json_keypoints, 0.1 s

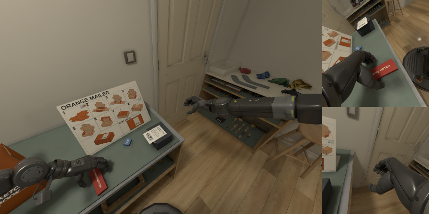R 602 -165 957, 23 46 -86, 94 12 31, 44, tips 15 17 124, 21 77 126, 4 76 125, -12 77 121, -28 79 109. L 263 295 843, -10 -10 -99, -67 74 0, 78, tips 15 -1 125, 21 -93 126, 4 -94 125, -12 -94 121, -27 -80 109. Base. Head 0 38. Camera 96 1 1397, 76 0 -65, 0 -100 0
{"right": {"points": [574.5, -219.7, 1059.7, 571.9, -168.3, 946.6, 632.3, -160.8, 966.8], "thumb": [15.3, 17.3, 124.3], "index": [20.7, 76.7, 125.7], "middle": [3.8, 76.0, 125.1], "ring": [-12.3, 76.7, 121.2], "little": [-27.9, 78.6, 109.3]}, "left": {"points": [274.9, 306.2, 961.4, 229.7, 331.1, 842.5, 295.8, 258.5, 842.7], "thumb": [15.0, -0.5, 124.6], "index": [20.6, -93.2, 125.7], "middle": [3.7, -94.1, 125.4], "ring": [-12.2, -94.3, 121.3], "little": [-27.4, -79.6, 109.3]}, "base": [0.0, 0.0, 0.000], "head": [-0.002, 0.664]}

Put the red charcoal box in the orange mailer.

{"right": {"points": [574.4, -219.7, 1059.7, 571.9, -168.3, 946.6, 632.3, -160.8, 966.9], "thumb": [15.4, 17.3, 124.3], "index": [20.7, 76.5, 125.7], "middle": [3.8, 76.2, 125.1], "little": [-27.9, 78.7, 109.3]}, "left": {"points": [273.9, 305.7, 955.1, 235.1, 323.6, 836.2, 288.4, 265.1, 836.3], "thumb": [15.0, -11.8, 124.6], "index": [20.6, -83.1, 125.7], "middle": [3.7, -82.4, 125.4], "ring": [-12.3, -82.5, 121.4], "little": [-27.3, -72.5, 108.9]}, "base": [-0.1, 0.1, 0.000], "head": [-0.003, 0.663]}
